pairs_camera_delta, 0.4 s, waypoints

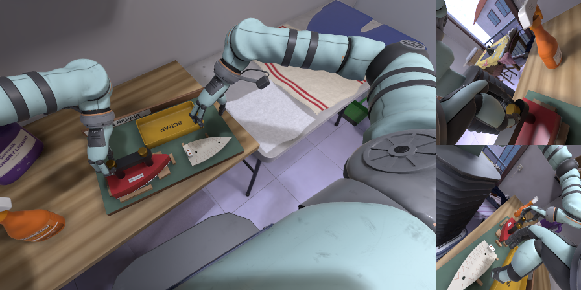R -19 -74 557, -3 51 86, -84 46 -30, 51, tips 13 8 104, 18 71 105, 4 71 105. L -271 48 525, -3 51 86, -9 -86 51, 16, tips 13 -25 104, 18 -53 105, 3 -53 105. Base. Camera 620, 3 -51 -86

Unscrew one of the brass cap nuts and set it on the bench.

R: position x=+0 y=+0 z=+0 thumb thumb_x=+0 thumb_y=+0 thumb_z=+0 index index_x=+0 index_y=+0 index_z=+0 middle middle_x=+0 middle_y=+0 middle_z=+0 | L: position x=+1 y=+1 z=-1 rotation rx=+1.7 ry=-26.0 rz=-43.4 grip=-14 thumb thumb_x=+1 thumb_y=-9 thumb_z=-2 index index_x=-1 index_y=+8 index_z=-2 middle middle_x=+0 middle_y=+3 middle_z=-1 | base forward=+0 left=+0 turn_left=+0.0
